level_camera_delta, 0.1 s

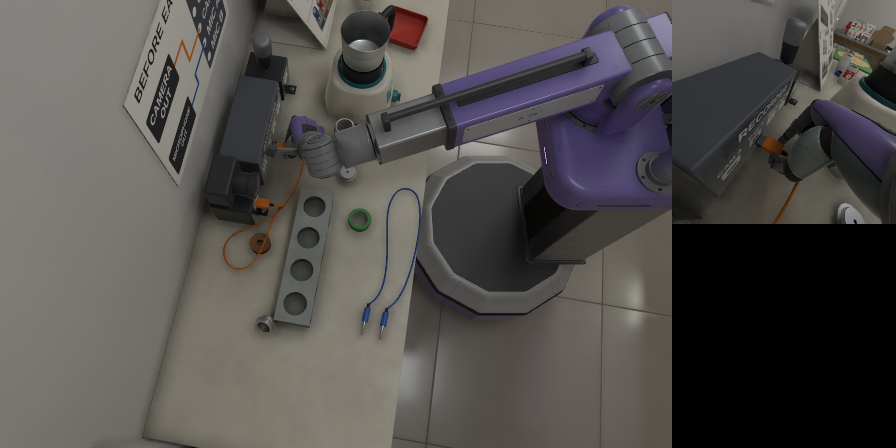R -91 1111 564, -36 93 1, 6 1 100, 2, tips 18 30 122, 16 61 122, 7 33 70, -8 29 64, -17 32 56. Base. Camera 1169, 1 95 32, 100 -2 0

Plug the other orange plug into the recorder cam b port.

R499500501501500499498t500511497i502489497m500500500r499501499l501500501 B500500500
